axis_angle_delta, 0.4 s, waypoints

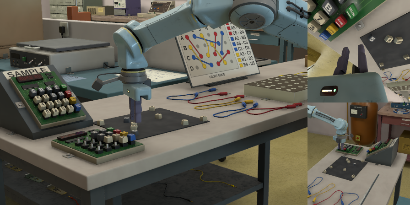R 498 -430 929, 1 0 -100, -38 -93 -1, 24. Camera 1334 548 1259, -66 -71 -23, -73 68 -2

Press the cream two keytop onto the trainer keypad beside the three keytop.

position: -9.9 -5.7 -1.0; rotation: 0.00 0.00 -1.00 25.0
